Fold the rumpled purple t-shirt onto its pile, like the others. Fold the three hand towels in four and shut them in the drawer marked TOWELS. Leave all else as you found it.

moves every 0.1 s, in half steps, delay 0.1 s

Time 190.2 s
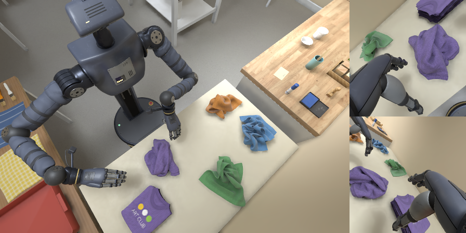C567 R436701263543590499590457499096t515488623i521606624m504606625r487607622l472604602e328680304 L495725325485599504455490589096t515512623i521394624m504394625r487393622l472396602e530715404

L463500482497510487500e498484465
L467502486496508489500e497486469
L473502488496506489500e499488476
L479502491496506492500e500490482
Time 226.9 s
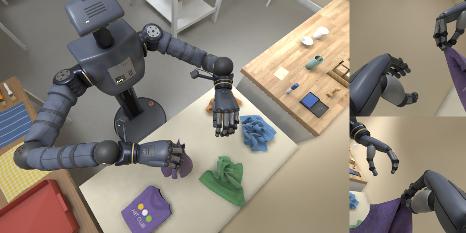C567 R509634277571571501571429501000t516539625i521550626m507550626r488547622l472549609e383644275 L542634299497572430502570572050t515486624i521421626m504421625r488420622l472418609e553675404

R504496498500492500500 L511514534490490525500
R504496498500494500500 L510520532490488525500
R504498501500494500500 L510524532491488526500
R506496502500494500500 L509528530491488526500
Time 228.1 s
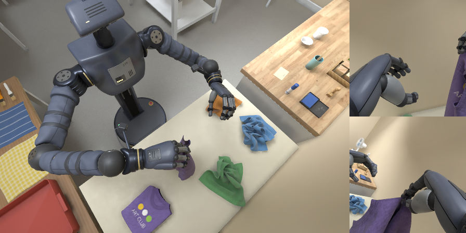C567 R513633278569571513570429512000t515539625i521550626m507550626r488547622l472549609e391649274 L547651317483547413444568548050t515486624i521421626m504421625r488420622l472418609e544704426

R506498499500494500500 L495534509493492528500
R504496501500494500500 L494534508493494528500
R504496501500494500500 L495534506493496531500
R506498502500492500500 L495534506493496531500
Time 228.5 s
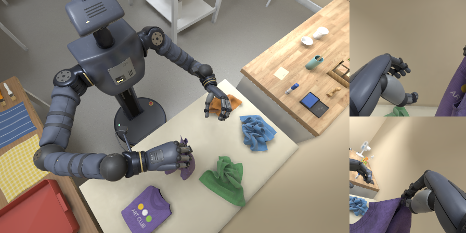C567 R514632278569571516569430515000t515539625i521550626m507550626r488547622l472549609e395650274 L546658319480538410428557540050t515486624i521421626m504421625r488420622l472418609e536714426

R507498501500492500500 L493536505494496529500
R506500499500492500500 L492536504494496529500
R506498499500494500500 L490536502494496529500
R507496501500494500500 L490536502494496529500
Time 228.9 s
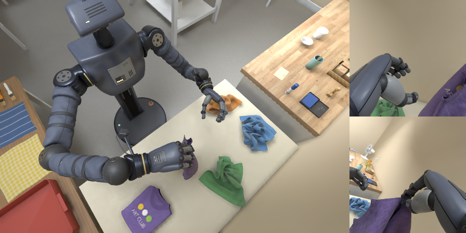C567 R515632278568571520568430519000t515539625i521550626m507550626r488547622l472549609e398652274 L544665320475528407416541535050t515486624i521421626m504421625r488420622l472418609e526723426

R506496499498492499500 L489538501493496531500
R506498499500492500500 L488540498492496529500
R506498499500494500500 L488538496494496526500
R506498499500494500500 L488534496495496525500
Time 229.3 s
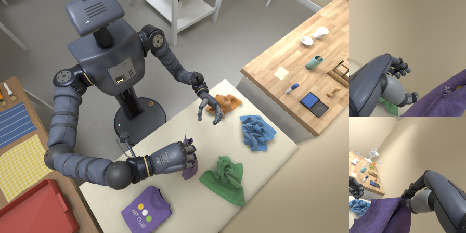C567 R517631278566571523567430523000t515539625i521550626m507550626r488547622l472549609e402652275 L542673320473517405408523531050t515486624i521421626m504421625r488420622l472418609e513731424

R504500501 L490526497496498520500
R503500503500498500500 L491518498496498515500
R502498501500498500500 L496510499
R500498500
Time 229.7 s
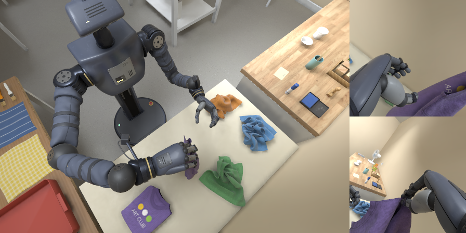C567 R518631278566571525566430525000t515539625i521550626m507550626r488547622l472549609e404652275 L540679319473510404405510528050t515486624i521421626m504421625r488420622l472418609e504735423

L498500499
hold
L500500500
hold
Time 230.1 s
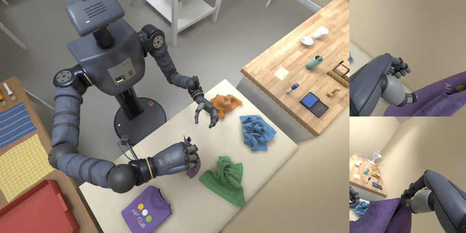C567 R518631278565571526566430526000t515539625i521550626m507550626r488547622l472549609e405652275 L540679319473509404404509528050t515486624i521421626m504421625r488420622l472418609e503735423

hold
hold
hold
hold
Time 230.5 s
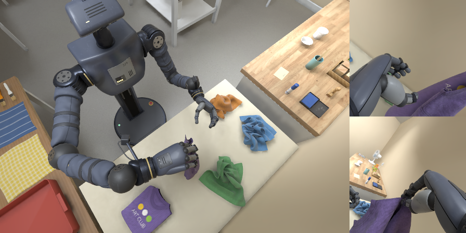C567 R518631278565571526566430526000t515539625i521550626m507550626r488547622l472549609e405652275 L540679319473509404404509528050t515486624i521421626m504421625r488420622l472418609e503735423

hold
hold
hold
hold
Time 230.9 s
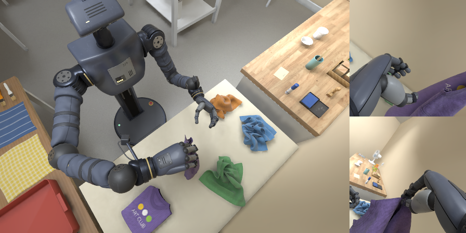C567 R518631278565571526566430526000t515539625i521550626m507550626r488547622l472549609e405652275 L540679319473509404404509528050t515486624i521421626m504421625r488420622l472418609e503735423

hold
hold
hold
hold
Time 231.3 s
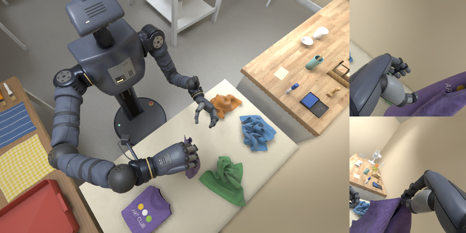C567 R518631278565571526566430526000t515539625i521550626m507550626r488547622l472549609e405652275 L540679319473509404404509528050t515486624i521421626m504421625r488420622l472418609e503735423

hold
hold
hold
hold
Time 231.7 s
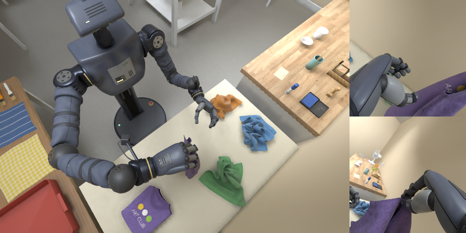C567 R518631278565571526566430526000t515539625i521550626m507550626r488547622l472549609e405652275 L540679319473509404404509528050t515486624i521421626m504421625r488420622l472418609e503735423

hold
hold
hold
hold
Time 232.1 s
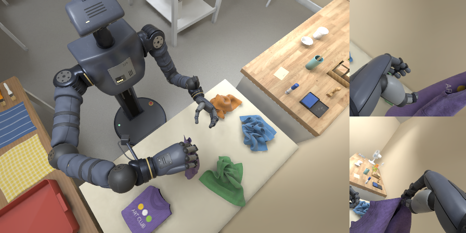C567 R518631278565571526566430526000t515539625i521550626m507550626r488547622l472549609e405652275 L540679319473509404404509528050t515486624i521421626m504421625r488420622l472418609e503735423

hold
hold
hold
hold
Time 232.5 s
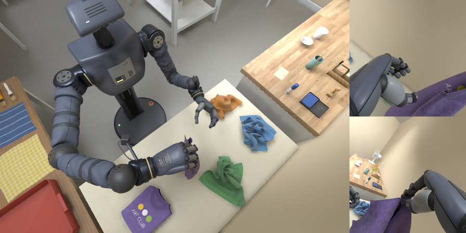C567 R518631278565571526566430526000t515539625i521550626m507550626r488547622l472549609e405652275 L540679319473509404404509528050t515486624i521421626m504421625r488420622l472418609e503735423

hold
hold
hold
L496512492500506503500
L493528484502512504500
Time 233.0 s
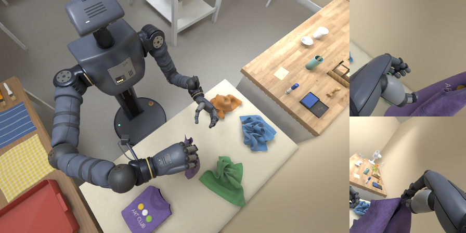C567 R518631278565571526566430526000t515539625i521550626m507550626r488547622l472549609e405652275 L540679319472509404405509529050t515486624i521421626m504421625r488420622l472418609e503735423

L489540476502516504500
L485544467502520504500
L479542462501524506500
L477536458501524506500
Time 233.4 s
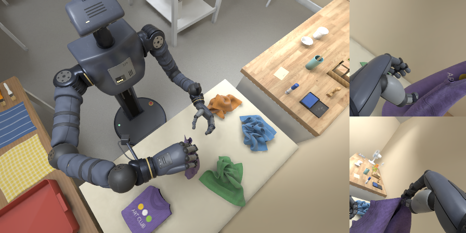C567 R518631278565571526566430526000t515539625i521550626m507550626r488547622l472549609e405652275 L536688313459509409409505541050t515486624i521421626m504421625r488420622l472418609e507734426

L473528454502522504500
L468520453502518504500
L464512452503516503500
L461508453503514503500
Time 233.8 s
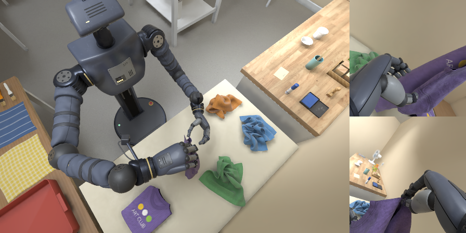C567 R518631278565571526566430526000t515539625i521550626m507550626r488547622l472549609e405652275 L529694303445508417417502555050t515486624i521421626m504421625r488420622l472418609e512731424

L466506457502510501500
L469504462502508501500
L474502471502506501500
L480502481502506501500
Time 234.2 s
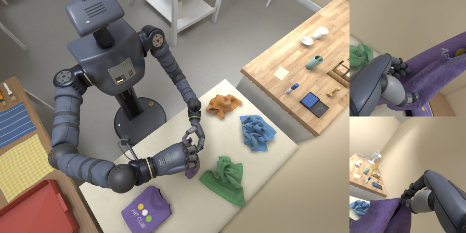C567 R518631278565571526566430526000t515539625i521550626m507550626r488547622l472549609e405652275 L522695294439509421421500561050t515486624i521421626m504421625r488420622l472418609e513730416

L490500490
hold
hold
hold
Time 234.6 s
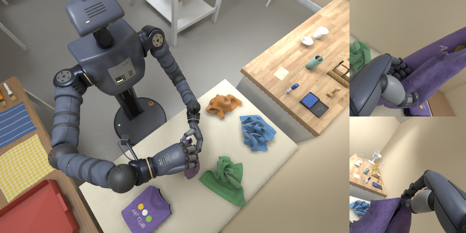C567 R518631278565571526566430526000t515539625i521550626m507550626r488547622l472549609e405652275 L520695292437509423422499563050t515486624i521421626m504421625r488420622l472418609e513730413

hold
hold
hold
hold
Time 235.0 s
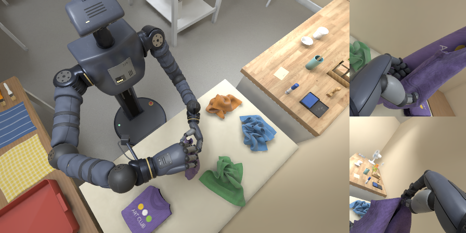C567 R518631278565571526566430526000t515539625i521550626m507550626r488547622l472549609e405652275 L520695292437509423422499563050t515486624i521421626m504421625r488420622l472418609e513730413

hold
hold
hold
hold
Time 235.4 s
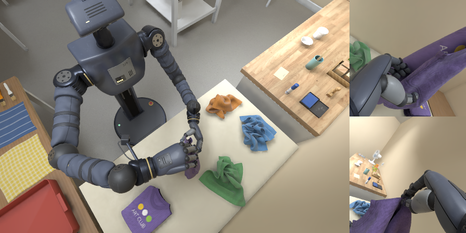C567 R518631278565571526566430526000t515539625i521550626m507550626r488547622l472549609e405652275 L520695292437509423422499563050t515486624i521421626m504421625r488420622l472418609e513730413

hold
hold
hold
hold
hold
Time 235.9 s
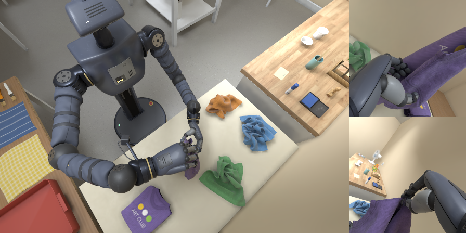C567 R518631278565571526566430526000t515539625i521550626m507550626r488547622l472549609e405652275 L520695292437509423422499563050t515486624i521421626m504421625r488420622l472418609e513730413

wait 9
Lt500495500i500505500m500505500r500505500l500506500
hold
Lt500495500i500505500m500505500r500505500l500505500
Lt500496500i500506500m500505500r500505500l500505500
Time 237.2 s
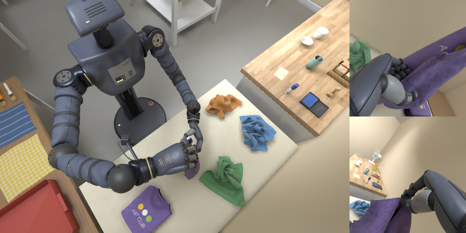C567 R518631278565571526566430526000t515539625i521550626m507550626r488547622l472549609e405652275 L520695292437509423422499563042t515482624i521425626m504425625r488425622l472423609e513730413

Lt500496500i500506500m500505500r500505500l500505500
Lt500496500i500506500m500505500r500505500l500505500
Lt500496500i500506500m500505500r500505500l500505500
Lt500496500i500506500m500505500r500505500l500505500
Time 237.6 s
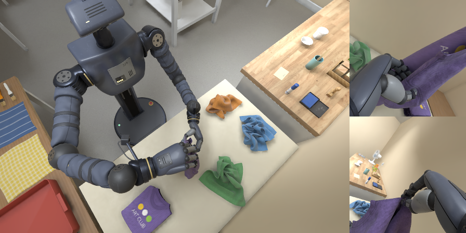C567 R518631278565571526566430526000t515539625i521550626m507550626r488547622l472549609e405652275 L520695292437509423422499563030t515477624i521432626m504431625r488431622l472429609e513730413

Lt500496500i500506500m500505500r500505500l500505500
Lt500496500i500506500m500505500r500506500l500505500
Lt500496500i500506500m500505500r500506500l500505500
Lt500495500i500506500m500505500r500506500l500505500
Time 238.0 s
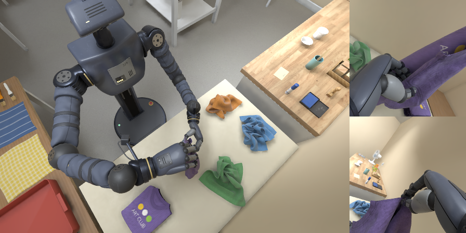C567 R518631278565571526566430526000t515539625i521550626m507550626r488547622l472549609e405652275 L520695292437509423422499563019t515473624i521440626m504438625r488438622l472436609e513730413

Lt500495500i500506500m500505500r500506500l501505500
Lt500495500i500507500m500505500r500506500l501505500
Lt500495500i500507499m500505500r500506500l500505500
Lt500495500i500507498m500505500r500506500l500505500
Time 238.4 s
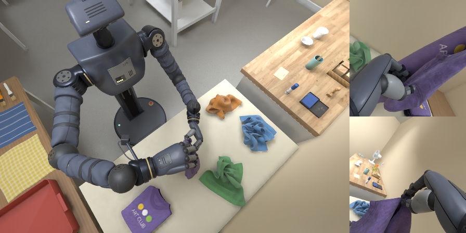C567 R518631278565571526566430526000t515539625i521550626m507550626r488547622l472549609e405652275 L520695292437509423422499563006t515467624i521447626m504444625r488445622l473442609e513730413

Lt499495500m500505500r500506500l500505500
Lt500494500m500505500r500505499l500505500
Lt500493500m500506500l500505500
Lt500491499
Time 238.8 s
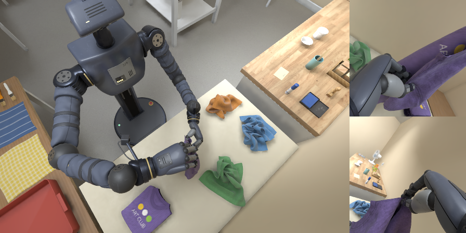C567 R518631278565571526566430526000t515539625i521550626m507550626r488547622l472549609e405652275 L520695292437509423422499563000t515464625i521450625m504449626r488452622l472448609e513730413

Lt501483494i499508497m501505497
Lt504470487i498516494m501509495
Lt506459478i497523489m501512493
Li497522489
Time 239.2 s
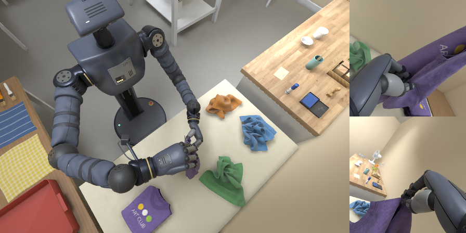C567 R518631278565571526566430526000t515539625i521550626m507550626r488547622l472549609e405652275 L520695292437509423422499563000t514461625i522450626m504450626r488453621l472451609e513730413

Lt506461479
hold
hold
hold
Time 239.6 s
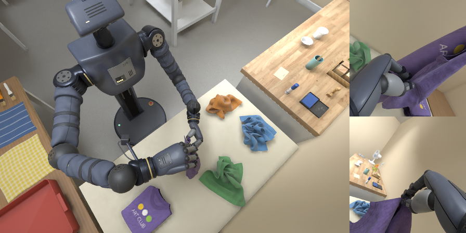C567 R518631278565571526566430526000t515539625i521550626m507550626r488547622l472549609e405652275 L520695292437509423422499563000t515461625i522450625m508450626r488453621l472451609e513730413

hold
hold
hold
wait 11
R496500499499504502500 L503494505499498494500
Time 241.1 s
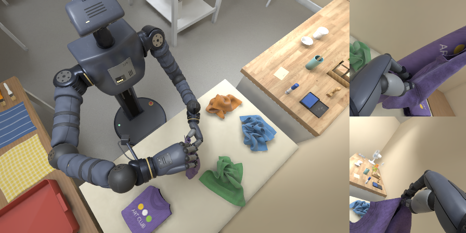C567 R518631278565571526566430526000t515539625i521550626m507550626r488547622l472549609e405652275 L520695292437509423422499563000t515461625i522450625m508450626r488453621l472451609e513730413

R490500500499508502500 L508488509500498487500
R484498500499512504500 L513484513502496481500
R483498499499514504500 L516480515502496476500
R483498499499514504500 L516478518503496474500
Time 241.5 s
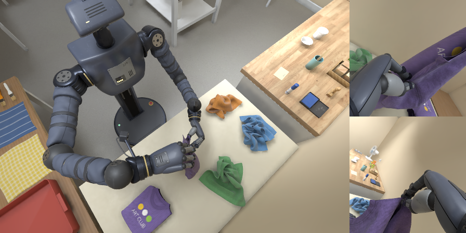C567 R516631278565573521570431521000t515539625i521550626m507550626r488547622l472549609e401651275 L522693294440516421421507561000t515461625i522450625m508450626r488453621l472451609e515729414

R483502502499514504500 L516476518503496474500
R482500500499514507500 L515478517502496476500
R482500500499514507500e465472502 L512478517502496476500
R482502500498514506500 L510476516502496476500
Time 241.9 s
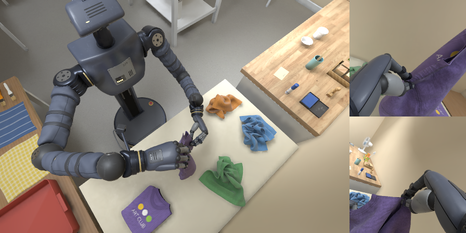C567 R512632277564576514574434514000t515539625i521550626m507550626r488547622l472549609e394648274 L526689298447528420422521559000t515461625i522451625m508450626r488453621l472451609e520726416

R482502500499514504500 L512476517502496476500
R482502500499514504500 L510476516502496476500e527480512
R482502503498514506500 L510476516503496474500e525480510
R482502503498514506500 L507474516503496474500e522482508
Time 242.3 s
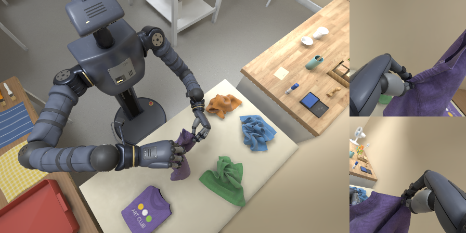C567 R507632277562578505578438506000t516539625i521550626m507550626r488547622l472549609e386641275 L529683302457540419426536557000t515461625i521451625m508450626r488453621l472451609e526722419

R480502502501514506500 L507476516502496476500e521484506
R480502502501516506500 L506476515502496476500e519484505
R480502502498516506500 L505474512503498474500e520482504
R480504502499514507500 L505474512508500478500e530472501
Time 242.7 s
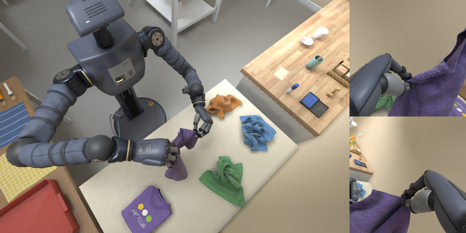C567 R503633277559581498581441497000t516539625i521550626m507550626r488547622l472549609e380637277 L531678305468549419433548556000t515461625i521451625m508450626r488453621l472451609e530719420

R480506502502512507500 L507474514514502480500e540462499
R483508502502510507500 L504472514515504481500
R483506502501510506500 L503470513516506480500
R480508502501512508500 L503470513516506480500
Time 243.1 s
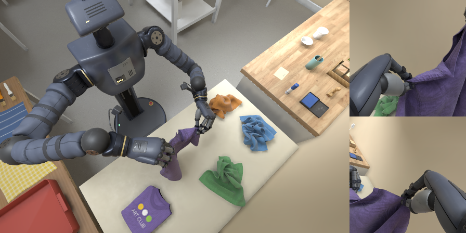C567 R500634278555583494583444490000t516539625i521550626m507550626r488547622l472549609e378635277 L532674308473560425440551562000t515461625i521451625m508450626r488453621l472451609e537713420

R479510504501512508500 L503470515515506481500
R479510504502512507500 L502470517515504481500
R481512505502512507500 L500470516518504481500
R479514504502512507500 L499468514518506481500
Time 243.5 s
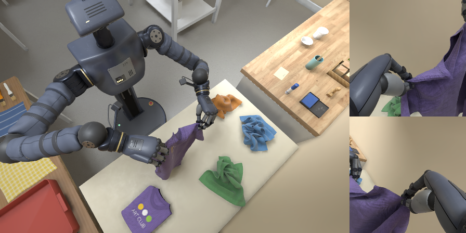C567 R495637278550586490584449482000t516539625i521550626m507550626r488547622l472549609e375633278 L533668311480572433450551570000t515461625i521451625m508450626r488453621l472451609e544702418

R479516504502512507500 L499468514516506480500
R478516505502510507500 L499468514515504481500
R479516506501510508500 L497468516515504481500
R479518506501512508500 L495468516516506480500
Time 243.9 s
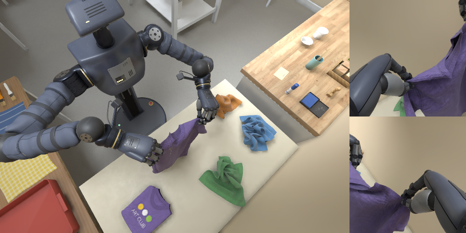C567 R490641279545589488585454474000t516539625i521550626m507550626r488547622l472549609e372632279 L533661315489582444460548578000t515461625i521451625m508450626r488453621l472451609e550692415

R479518506502512507500 L495468516516506480500
R478520505502512507500 L496466515517504483500
R478520505502512507500 L494466513517504483500
R479518506502510507500 L491468514514504483500
